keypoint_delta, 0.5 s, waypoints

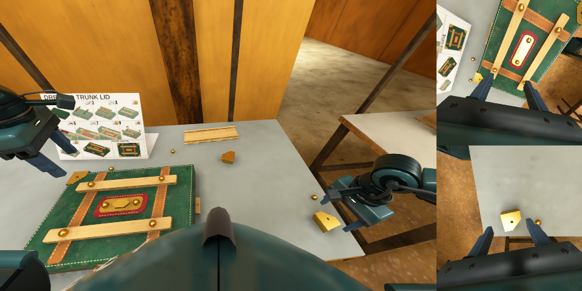R 352 452 162, 0 100 -2, -32 2 95, 70. L -375 276 225, 0 100 1, 31 1 -95, 64. Base. Head 0 45. Camera 549, 0 71 71, 100 0 0

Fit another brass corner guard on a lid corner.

R499529500502499501502499501 L542468475491500495515502501 B500500500 E499500
